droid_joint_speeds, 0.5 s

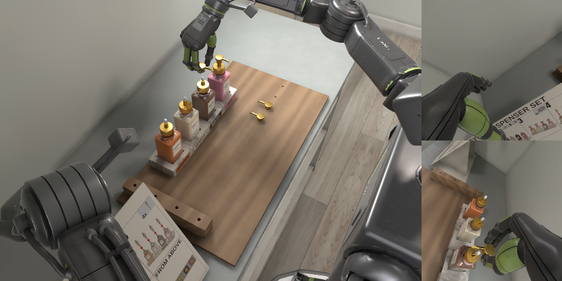R joints 97 39 -86 57 120 -79 -56, 596 -231 229, 0 1 -100, 29 96 1, 18, tips 15 28 125, 23 60 125, 6 61 125, -10 43 56, -22 41 51. L joints -12 125 36 95 112 -70 25, 468 355 411, 0 0 -100, -100 0 0, 96, tips 15 12 123, 21 -106 124, 4 -106 125, -13 -107 122, -28 -104 102. Torso joints 442. Base. Camera 158 455 920, 32 -54 -78, -86 -51 -1

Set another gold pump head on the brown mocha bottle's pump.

[-0.02, 0.04, -0.01, 0.08, -0.03, 0.07, 0.05, 0.97, 0.000, 0.015, -0.005, 0.000, -0.005, -0.002, 0.000, -0.005, -0.004, 0.000, 0.000, 0.000, 0.000, 0.000, 0.000, 0.00, 0.00, 0.00, 0.00, 0.00, 0.00, 0.00, 0.00, 0.000, 0.000, 0.000, 0.000, 0.000, 0.000, 0.000, 0.000, 0.000, 0.000, 0.000, 0.000, 0.000, 0.000, 0.000, 0.000, 0.000, 0.000, 0.000]
